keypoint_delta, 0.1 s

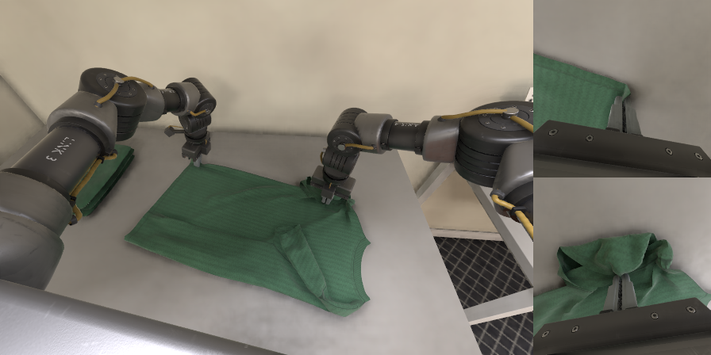R 189 605 418, 4 100 8, 87 0 -49, 3. L -253 616 589, -20 98 6, 30 0 96, 3. Base. Head 12 50. Camera 633, 0 77 64, 100 0 0

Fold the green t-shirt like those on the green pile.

R498473512496500502504500497 L496491501499500496501500505 B500500500
